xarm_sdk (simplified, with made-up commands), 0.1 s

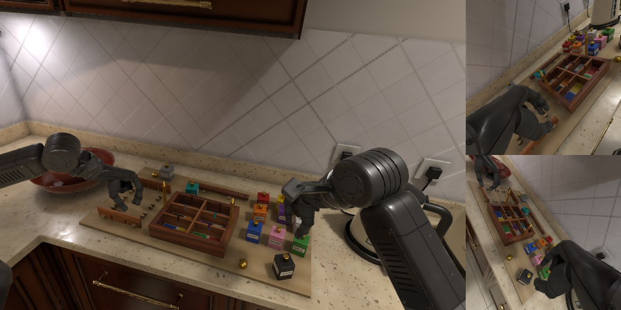R 444 -277 222, -1 1 -100, 86 50 0, 16, tips 15 25 124, 15 68 126, 6 43 75, -10 40 66, -21 39 60. L 482 166 112, -7 -22 -97, -94 35 -1, 20, tips 15 -29 125, 23 -64 126, 6 -64 125, -10 -40 66, -22 -39 60. Base. Camera 46 -227 588, 85 20 -49, 28 -96 8
right.set_servo_cartesian([444.4, -277.3, 222.2, -179.9, -0.5, 120.2])
right.set_gripper_position(137)
right.move_thumb(14.8, 25.2, 124.1)
right.move_index(15.2, 68.0, 125.6)
right.move_middle(6.1, 43.4, 74.6)
right.move_ring(-10.0, 40.4, 65.9)
right.move_little(-21.3, 39.0, 59.6)
left.set_servo_cartesian([481.9, 165.5, 111.8, -179.6, -13.2, -110.7])
left.set_gripper_position(174)
left.move_thumb(15.1, -29.3, 124.5)
left.move_index(23.4, -64.0, 125.6)
left.move_middle(6.1, -63.9, 125.3)
left.move_ring(-9.8, -40.0, 66.3)
left.move_little(-21.6, -39.0, 59.9)
base.move(0.0, 0.0, 0.0)

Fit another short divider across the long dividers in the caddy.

right.set_servo_cartesian([444.3, -277.4, 222.3, -179.9, -0.5, 120.2])
right.set_gripper_position(134)
right.move_thumb(15.5, 26.0, 123.9)
right.move_index(15.3, 68.8, 124.9)
right.move_middle(6.0, 43.4, 74.7)
right.move_ring(-10.1, 40.6, 65.8)
right.move_little(-20.5, 39.1, 59.2)
left.set_servo_cartesian([485.5, 194.6, 98.2, -179.8, -14.4, -100.7])
left.set_gripper_position(175)
left.move_thumb(15.4, -29.3, 124.4)
left.move_index(23.3, -63.9, 125.6)
left.move_middle(6.1, -64.1, 125.3)
left.move_ring(-9.8, -40.0, 66.4)
left.move_little(-21.4, -39.0, 60.0)
